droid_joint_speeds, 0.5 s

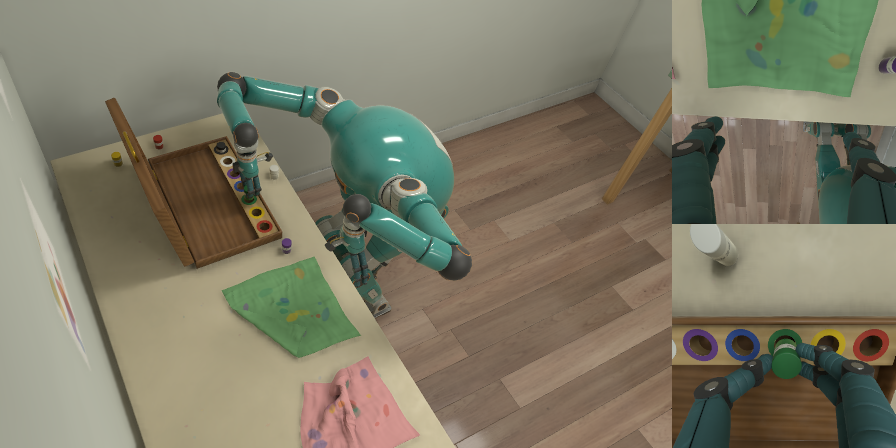R joints 133 57 -68 107 107 -100 -10, 470 -73 75, 0 -1 -100, -4 100 -1, 23, tips 0 -19 145, 12 21 146, -12 20 147. L joints -54 105 124 121 -59 110 -41, 343 353 142, 0 0 -100, 0 -100 0, 126, tips 0 75 145, 12 -74 147, -12 -74 147. Torso joints 243. Base. Camera 940 1166 1554, -35 -52 -78, -88 47 8

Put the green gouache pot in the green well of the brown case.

[-0.07, 0.01, -0.02, 0.05, -0.06, 0.05, 0.01, 0.94, 0.000, 0.000, 0.000, 0.000, 0.000, 0.000, 0.000, 0.000, 0.000, 0.00, 0.00, 0.00, 0.00, 0.00, 0.00, 0.00, 0.00, 0.000, 0.000, 0.000, 0.000, 0.000, 0.000, 0.000, 0.000, 0.000, 0.000, 0.000, 0.000, 0.000]
